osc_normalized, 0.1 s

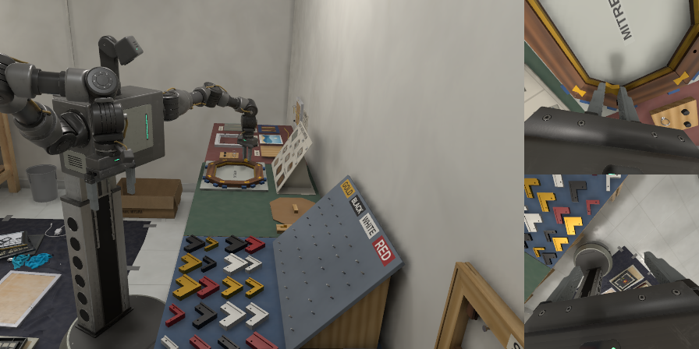R 449 -372 1172, 0 0 -100, 0 -100 0, 110. L 131 834 868, 0 -1 -100, -99 15 0, 23. Base. Camera 1246 -1055 1643, -44 82 -37, 87 49 5

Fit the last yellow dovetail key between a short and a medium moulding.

[0.001, -0.003, -0.001, 0.000, 0.000, 0.000, -1.00, -0.051, 0.066, -0.014, -0.001, 0.000, 0.125, 0.63, 0.000, 0.000, 0.000]
